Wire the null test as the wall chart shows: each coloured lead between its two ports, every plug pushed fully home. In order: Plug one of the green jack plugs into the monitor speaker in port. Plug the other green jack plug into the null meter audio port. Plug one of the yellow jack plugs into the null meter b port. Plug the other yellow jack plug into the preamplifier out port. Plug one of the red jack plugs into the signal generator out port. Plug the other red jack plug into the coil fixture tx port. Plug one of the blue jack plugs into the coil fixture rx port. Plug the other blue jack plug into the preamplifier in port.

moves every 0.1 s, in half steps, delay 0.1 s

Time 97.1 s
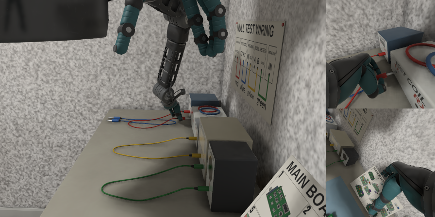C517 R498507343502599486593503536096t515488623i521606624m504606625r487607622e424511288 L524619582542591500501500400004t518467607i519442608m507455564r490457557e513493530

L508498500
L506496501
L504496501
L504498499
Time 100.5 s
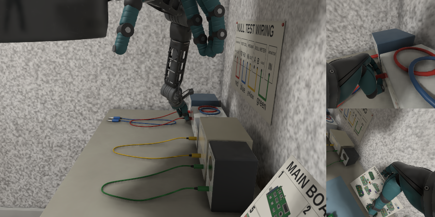C517 R498507343502599486593503536096t515488623i521606624m504606625r487607622e423511288 L532618582544590501502500400004t515467606i519441608m507455563r490457556e513492530

Lt500507499i499491499m500501503r500501503
L500496500t501503500i499495500m500501505r500502504
L496486501t501511500i498487499m500501507r500501505
L490474500t499515509i497480511m500500506r500501505
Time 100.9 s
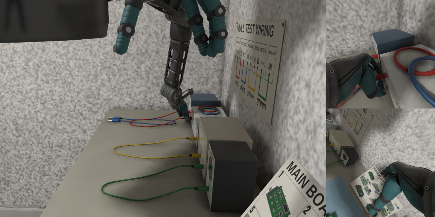C517 R498507343502599486593503536096t515488623i521606624m504606625r487607622e424511288 L532617582544590501502500400015t515474606i518432608m507456568r490459560e513490530

L480462500t500519515i498482515m499500505r500501505
L469452500t500516515i499490512m499500504r500501504
L457442500i500496505
L453438501500498498500i500497502m500500501
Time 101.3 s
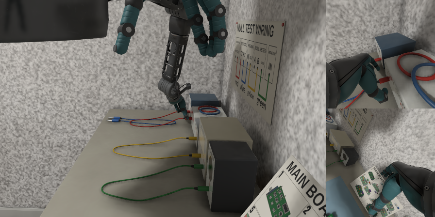C517 R498507343502599486593503536096t515488623i521606624m504606625r487607622e424511288 L526608582544590501502500400046t515495623i515413623m506456574r490460565e513481532

L486450492499488486500
L529466482499476474500
L556474473498468468500
L556470473498462466500
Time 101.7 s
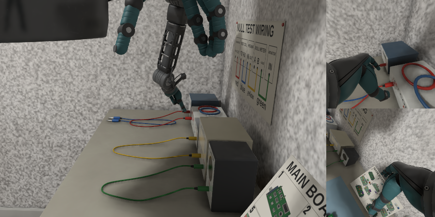C517 R498507343502599486593503536096t515488623i521606624m504606625r487607622e424511288 L529599579556583508516498401047t515496624i515410624m506456574r490460566e512474533

L550466474498458466500
L541468470496456468500
L532468467494454471500
L524470465493454473500
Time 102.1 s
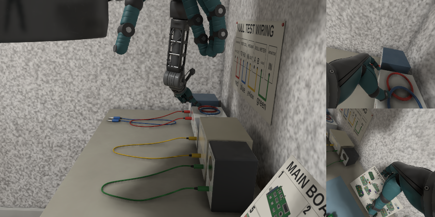C517 R498507343502599486593503536096t515488623i521606624m504606625r487607622e424511288 L537592575567570523541490409048t515496624i515411624m506456574r490460566e512469533

L515474461489452476500
L507476454488452478500
L500478447486450482500
L495482442483452487500e487482505
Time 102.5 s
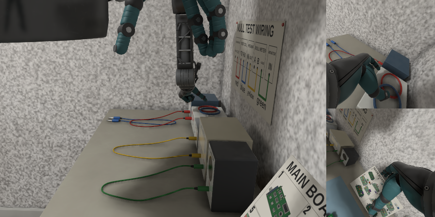C517 R498507343502599486593503536096t515488623i521606624m504606625r487607622e424511288 L540586567567562541566475429048t515496624i515411624m506456574r490460566e511464533

L492486438482456489500
L488488439482460493500
L490492445483468497500
L492494457485476499500
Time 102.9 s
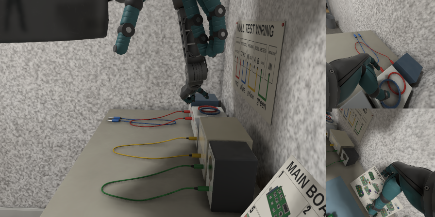C517 R498507343502599486593503536096t515488623i521606624m504606625r487607622e424511288 L537583555557564553582463457048t515496624i515411624m506456574r490460566e508461534

L495496474492486500500
hold
hold
hold
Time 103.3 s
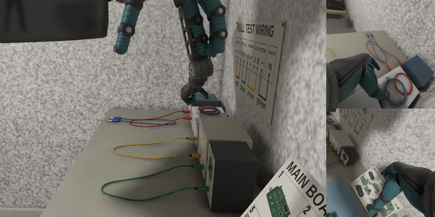C517 R498507343502599486593503536096t515488623i521606624m504606625r487607622e424511288 L536582550552566554585461466048t515496624i515411624m506456574r490460566e508460534

hold
B499501506
B497504516
B496507528
B494510539
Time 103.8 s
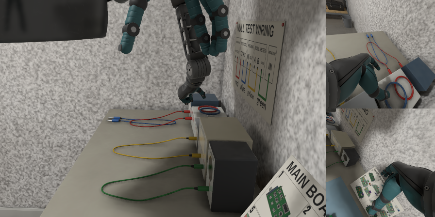C517 R502507349503599486591503541096t515488623i521606624m504606625r487607622e429511290 L529582558549566557587461470048t515496624i515411624m506456574r490460566e503460539

B493512549
B492516559
B492518567
B491521574
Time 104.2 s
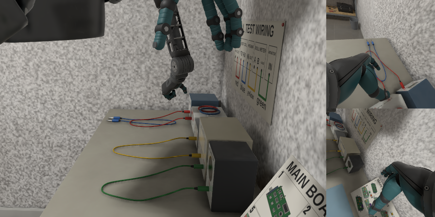C517 R512507367505599486584503554096t515488623i521606624m504606625r487607622e450511298 L507582578540566563590461483048t515496624i515411624m506456574r490460566e483460556

B491522579
B492524582
B494525583
B496525583
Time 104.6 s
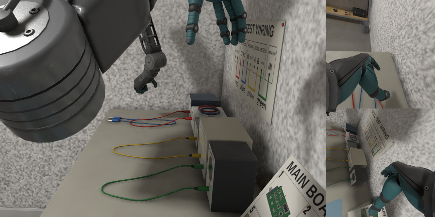C517 R524507402508599488567503574096t515488623i521606624m504606625r487607622e478511316 L465582604523566571592460507048t515496624i515411624m506456574r490460566e451460575

B497524581
B499523577
B500522572
B501520565
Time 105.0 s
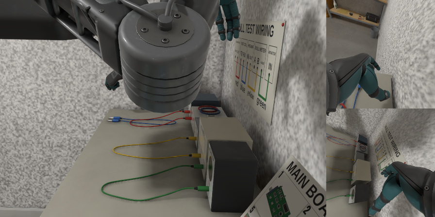C517 R529507433511599490550503587096t515488623i521606624m504606625r487607622e503511340 L428582617507566575588460527048t515496624i515411624m506456574r490460566e419460586

B502517556
B502513547
B502510536
B501507525
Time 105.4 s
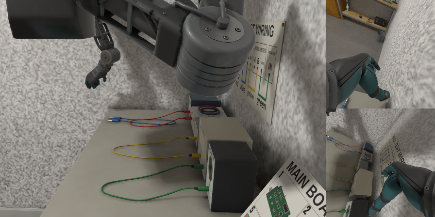C517 R530507449512599491539503592096t515488623i521606624m504606625r487607622e517511357 L407582621498566575584461537048t515496624i515411624m506456574r490460566e400460589

B501504513
hold
hold
hold
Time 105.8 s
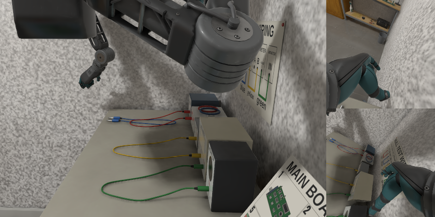C517 R530507452512599492537503593096t515488623i521606624m504606625r487607622e519511360 L404582621496566575583461539048t515496624i515411624m506456574r490460566e397460589

hold
hold
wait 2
L504502501
L515504503
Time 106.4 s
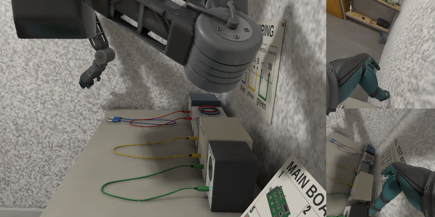C517 R530507452512599492537503593096t515488623i521606624m504606625r487607622e519511360 L404582621496566575583461539048t515496624i515411624m506456574r490460566e397461590

L528508507502498500500
L543514510504494497500
L555520510504492497500e527532513
L568524505501490496500e533538514
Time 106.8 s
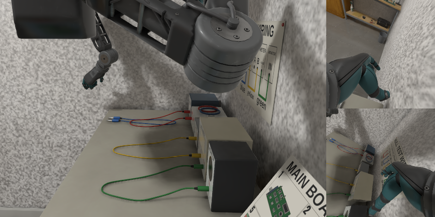C517 R530507452512599492537503593096t515488623i521606624m504606625r487607622e519511360 L412585623495565576581459541048t515496624i515411624m506456574r490460566e400466591

L575528500499486496500e533550512
L582532493499482494500e529560511
L586536484497480493500
L586540471492476491500
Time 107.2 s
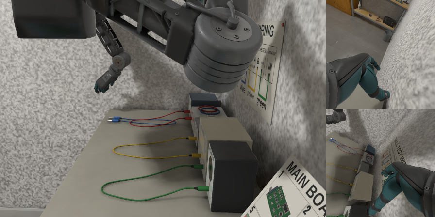C517 R530507452512599492537503593096t515488623i521606624m504606625r487607622e519511360 L428591622488566574574457551048t515496624i515411624m506456574r490460566e406477593

L584540462488470492500e524572497
L577540453484466493500e521580492
L563540445480462494500e516580487
L558536440477460494500e511578482
